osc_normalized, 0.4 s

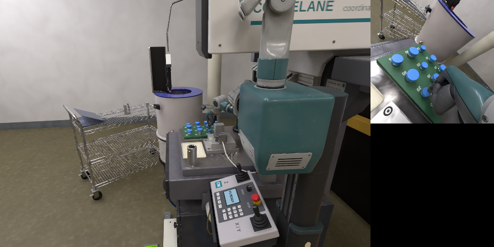R 99 -752 76, 0 0 -100, 29 -96 0, 0, tips 21 44 80, 17 48 124, 6 43 75, -10 40 66, -22 39 60. Base. Camera 294 558 610, -2 -93 -36, -100 3 -3

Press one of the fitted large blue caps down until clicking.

[0.287, 0.024, 0.055, 0.000, 0.000, 0.000, 1.00, 0.000, 0.000, 0.000, 0.006, -0.031, -0.006, 0.000, 0.000, 0.000, 0.000, 0.000, 0.000, 0.000, 0.000, 0.000, 0.000, 0.000, 0.000]
